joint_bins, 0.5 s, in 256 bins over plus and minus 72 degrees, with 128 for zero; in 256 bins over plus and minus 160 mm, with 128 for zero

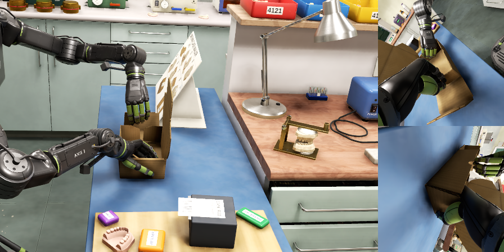R joints 43 42 -66 100 37 -34 -46, 551 -115 24, 77 -10 -63, 3 99 -13, 5, tips 12 35 123, 21 56 124, 3 54 125, -12 52 121, -28 55 109. L joints 57 35 -55 85 88 -74 -57, 508 112 88, 11 -1 -99, 5 100 0, 0, tips 14 -42 124, 21 -52 125, 4 -51 125, -12 -51 121, -28 -56 109. Torso joints 439. Base. Camera 457 -1359 778, 15 89 -43, 99 -13 8

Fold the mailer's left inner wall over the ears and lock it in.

128 128 128 128 128 128 128 0 128 128 128 128 128 128 128 128 128 128 128 128 128 128 128 129 133 134 129 133 127 122 90 128 142 128 129 113 129 128 113 128 129 114 128 128 115 127 128 128 128 128
